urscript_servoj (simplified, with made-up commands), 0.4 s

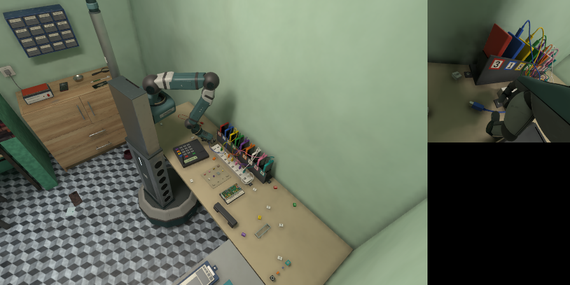R joints 50 77 132 -67 16, 285 -232 37, 15 8 -99, 45 -89 0, 13, tips 18 27 106, 18 66 108, 6 43 74. Torso joints 806. Base. Camera -541 -1028 1249, 51 46 -73, 68 -73 1
servoj([0.8741, 1.3494, 2.2976, -1.1692, 0.2833])
rq_move(221)
set_thumb([0.018, 0.027, 0.106])
set_index([0.018, 0.066, 0.108])
set_middle([0.006, 0.043, 0.074])
set_torso([0.806])
set_base([0.000, 0.000, 0.0000])

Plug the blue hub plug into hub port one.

servoj([0.8123, 1.3694, 2.2664, -1.1554, 0.2324])
rq_move(227)
set_thumb([0.018, 0.030, 0.106])
set_index([0.018, 0.064, 0.107])
set_base([0.000, 0.000, -0.0003])
